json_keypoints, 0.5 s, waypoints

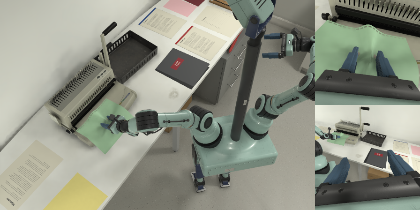R 174 -203 434, 43 85 -31, 90 -37 23, 94. L 134 639 67, 61 65 -46, 73 -68 0, 45. Camera -841 471 1585, 56 -7 -83, -18 -98 -4
{"right": {"points": [122.8, -304.8, 471.3, 122.9, -181.7, 421.4, 225.5, -224.0, 447.6]}, "left": {"points": [61.0, 561.5, 122.2, 157.8, 617.0, 67.2, 110.4, 661.4, 67.2]}}

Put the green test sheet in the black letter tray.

{"right": {"points": [123.7, -302.6, 472.0, 123.7, -179.6, 421.9, 226.4, -221.8, 448.1]}, "left": {"points": [61.5, 563.3, 116.4, 155.5, 619.2, 58.5, 111.2, 660.8, 58.6]}}
